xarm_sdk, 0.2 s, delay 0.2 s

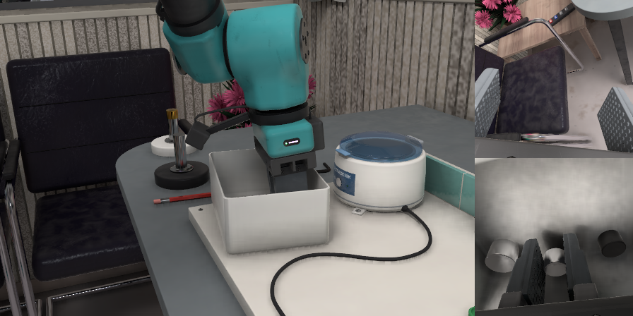R 728 -240 51, 9 -5 -99, 51 86 1, 21. L 525 319 153, 89 -9 -45, -39 -68 -63, 94. Camera 305 -649 309, 60 72 -33, 76 -65 -4
right.set_servo_cartesian([727.7, -240.5, 50.7, 179.6, 6.0, 149.0])
right.set_gripper_position(190)
left.set_servo_cartesian([525.0, 319.4, 153.1, -125.6, -39.7, -71.4])
left.set_gripper_position(850)

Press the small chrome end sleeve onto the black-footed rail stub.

right.set_servo_cartesian([724.0, -230.3, 125.6, 179.9, 5.7, 147.6])
right.set_gripper_position(0)
left.set_servo_cartesian([525.1, 319.3, 153.1, -125.6, -39.7, -71.4])
